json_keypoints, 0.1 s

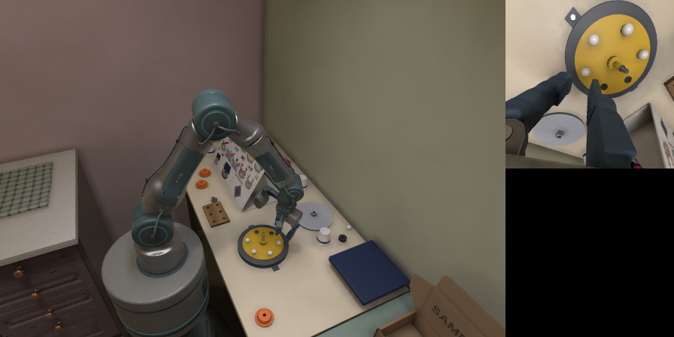R 462 59 83, -7 12 -99, -67 73 14, 29. Base. Camera 225 -744 1022, 13 78 -61, 99 -16 0
{"arm": {"points": [470.7, 44.6, 201.3, 478.4, 41.2, 79.1, 445.5, 76.9, 85.9]}, "base": [0.0, 0.0, 0.000]}

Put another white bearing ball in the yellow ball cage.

{"arm": {"points": [513.2, 48.2, 214.8, 525.5, 48.5, 93.0, 494.5, 85.9, 99.8]}, "base": [-0.1, 0.1, 0.000]}
